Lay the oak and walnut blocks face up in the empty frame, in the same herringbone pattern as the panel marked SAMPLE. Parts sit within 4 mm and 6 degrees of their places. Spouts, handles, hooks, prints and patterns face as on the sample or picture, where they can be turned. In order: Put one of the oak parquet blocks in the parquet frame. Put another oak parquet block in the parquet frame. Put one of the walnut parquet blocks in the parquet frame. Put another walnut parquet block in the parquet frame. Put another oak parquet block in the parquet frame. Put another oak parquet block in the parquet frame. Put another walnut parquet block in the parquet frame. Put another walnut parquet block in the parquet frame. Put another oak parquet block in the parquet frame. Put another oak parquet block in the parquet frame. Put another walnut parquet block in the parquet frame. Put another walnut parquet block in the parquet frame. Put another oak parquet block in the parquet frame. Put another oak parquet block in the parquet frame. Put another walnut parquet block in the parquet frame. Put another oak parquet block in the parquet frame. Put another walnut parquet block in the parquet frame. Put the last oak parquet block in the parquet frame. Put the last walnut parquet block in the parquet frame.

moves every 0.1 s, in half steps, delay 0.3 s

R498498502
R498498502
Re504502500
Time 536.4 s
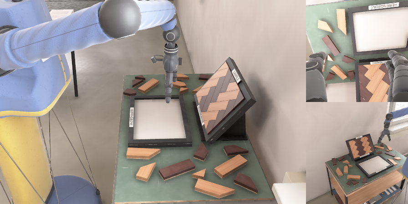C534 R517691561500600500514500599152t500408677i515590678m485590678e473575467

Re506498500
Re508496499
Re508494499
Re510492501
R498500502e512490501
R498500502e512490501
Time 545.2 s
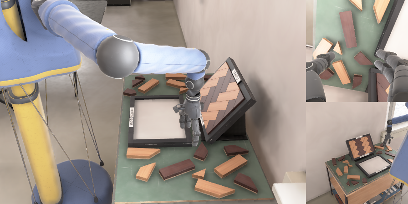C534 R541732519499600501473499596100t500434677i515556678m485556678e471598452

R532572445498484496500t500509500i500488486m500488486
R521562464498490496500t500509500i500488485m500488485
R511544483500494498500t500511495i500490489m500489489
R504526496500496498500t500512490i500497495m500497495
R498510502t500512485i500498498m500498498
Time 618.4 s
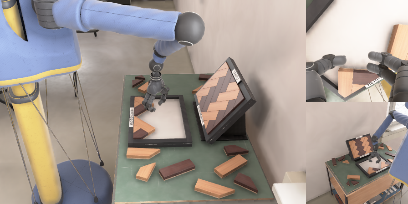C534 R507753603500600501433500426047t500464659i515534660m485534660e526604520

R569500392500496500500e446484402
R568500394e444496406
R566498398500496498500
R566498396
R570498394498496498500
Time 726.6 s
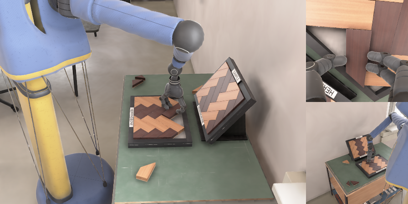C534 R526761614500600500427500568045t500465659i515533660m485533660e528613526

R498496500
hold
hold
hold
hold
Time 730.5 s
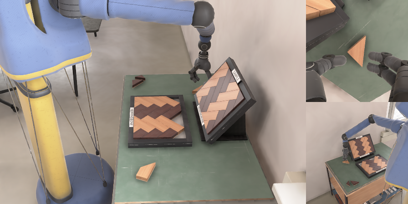C534 R574757684500600500430500571048t500464659i515535660m485535660e549615594

R498510498
R500526496500502500500
R500536496
R500534498
R498526500
R496520500
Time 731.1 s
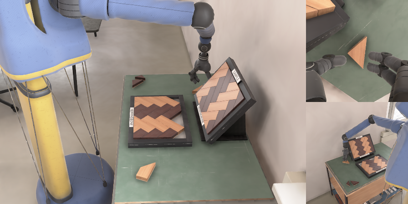C534 R574761683500600500430500572048t500464659i515534660m485535660e548618595

R498512500
R498506500
R498502500
hold
hold
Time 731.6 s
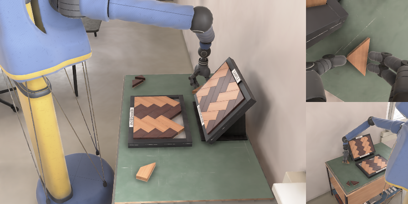C534 R574768683500600500430500572048t500464659i515534660m485535660e548622597

Rt500504500i500496500m500496500
Ri500495500m500495500
Rt500504500i500495500
Rt500500499i500498499m500499499
Rt500505498i500495498m500495498
Rt500509496i500492496m500492496
Rt500511496i500491497m500491497
Rt500511495
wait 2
R498482500
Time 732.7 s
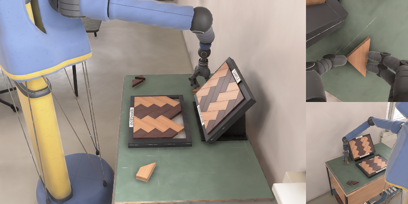C534 R574769683500600500430500572045t500465659i515532660m485532660e548622597

R496464500
R494442498500496500500e503468490
R488430497500488500500e505458490
R469438492500474500500
R447456484498458500500
R426472476500440500500
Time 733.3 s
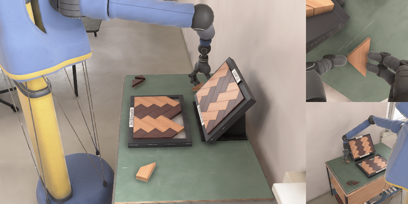C534 R574758683500600501428500569045t500465659i515532660m485532660e549615593

R412486473500426500500e500476478
R411494465500418500500e498478478
R415498463498414500500e498484476
R422500454500414500500e497482468
R427506442500414500500e494502448
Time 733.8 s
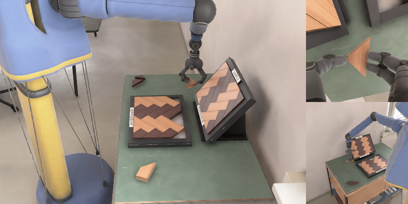C534 R553752675501600500401501511045t500465659i515532660m485532660e549607586

R438502433500418502500e488518431
R446504428498426502500
R456506433500442500500
R465506441500456500500
R476502458498472502500
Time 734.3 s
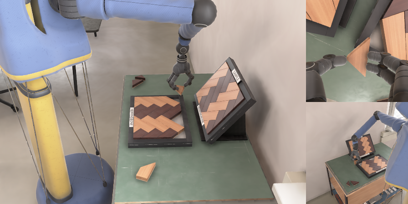C534 R537753661500600500416500446045t500465659i515532660m485532660e547606572

R486500473498486502500e492512473
R493500489500494500500
hold
hold
hold
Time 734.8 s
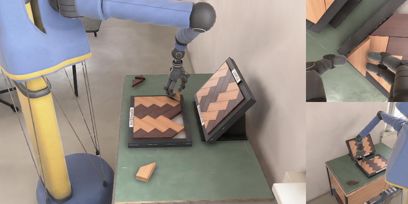C534 R532755651500600500431500427045t500465659i515532660m485532660e544608562

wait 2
R500500500
R500506500
R500508500
R498508500
R496506498
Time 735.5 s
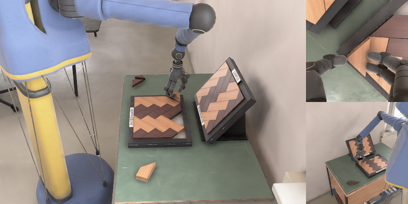C534 R532756651500600500431500428045t500465659i515532660m485532660e544608562

R494504498
R496502498
R496502498
R496502498
R496504498
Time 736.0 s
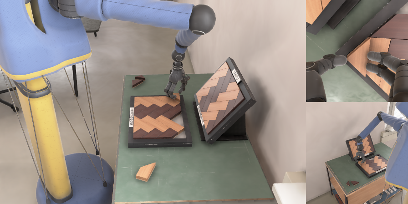C534 R532758650500600500431500428045t500465659i515532660m485532660e544610563

R498504500
R498506500
R498508502
R498508502
R498508500
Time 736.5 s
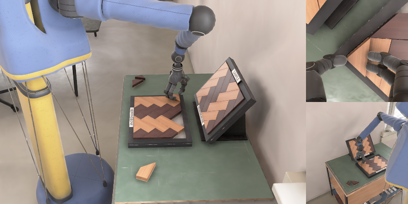C534 R532760650500600500431500428045t500465659i515532660m485532660e544611563

R496508500
R496508500
R498496500
hold
hold
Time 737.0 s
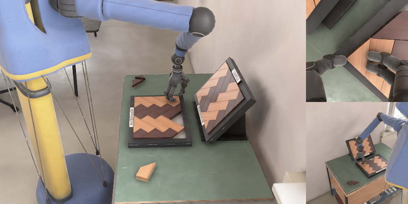C534 R532763650500600500431500428045t500465659i515532660m485532660e544612564

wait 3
Rt500510496i500492497m500492497
Rt500505498i500496499m500496499
Rt500500501i500501500m500501500
R496488500t500499500
R496474500
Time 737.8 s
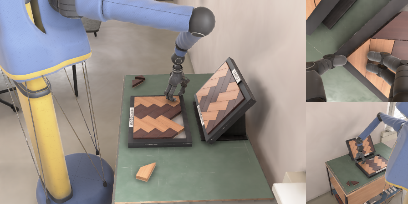C534 R532762650500600500431500428045t500465659i515532660m485532660e544612564

R489460509500494500500i500502500m500502500
R478454520500486500500t500500499
R455462540498472500500
R431478562498458500500e518494573
R412494577500446498500e518504603
